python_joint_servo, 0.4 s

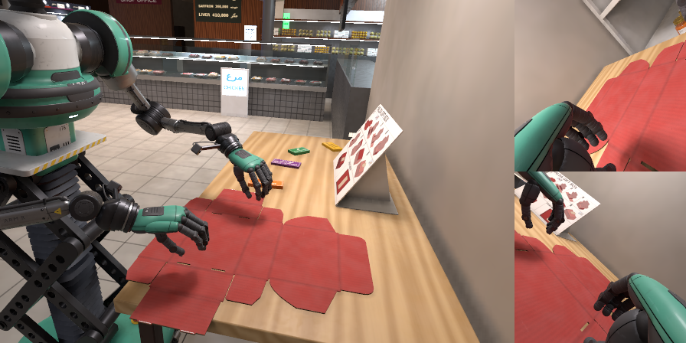R joints -15 36 -20 125 5 -29 22, 421 -123 67, 43 19 -88, 81 35 47, 36, tips 15 21 124, 21 72 125, 4 73 125, -12 73 122, -28 75 109. L joints 11 36 -25 108 36 -41 -8, 512 136 73, 32 -11 -94, -75 57 -32, 31, tips 15 -24 124, 21 -70 126, 4 -70 125, -12 -71 122, -27 -73 109. Torso joints 302. Base. Camera 649 -660 487, -15 91 -39, 98 18 4
right.servo_j([-0.256, 0.623, -0.342, 2.176, 0.092, -0.505, 0.379])
right.gripper.move(0.036)
right.move_thumb(0.015, 0.021, 0.124)
right.move_index(0.021, 0.072, 0.125)
right.move_middle(0.004, 0.073, 0.125)
right.move_ring(-0.012, 0.073, 0.122)
right.move_little(-0.028, 0.075, 0.109)
left.servo_j([0.199, 0.626, -0.437, 1.887, 0.634, -0.720, -0.133])
left.gripper.move(0.031)
left.move_thumb(0.015, -0.024, 0.124)
left.move_index(0.021, -0.070, 0.126)
left.move_middle(0.004, -0.070, 0.125)
left.move_ring(-0.012, -0.071, 0.122)
left.move_little(-0.027, -0.073, 0.109)
torso.move(0.302)
base.move(0.000, 0.000, 0.000)

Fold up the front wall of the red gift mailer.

right.servo_j([-0.717, 0.298, -0.344, 2.275, -0.334, -0.180, 0.306])
left.servo_j([0.489, 0.644, -0.675, 1.758, 1.115, -0.964, -0.602])
left.move_little(-0.027, -0.072, 0.109)
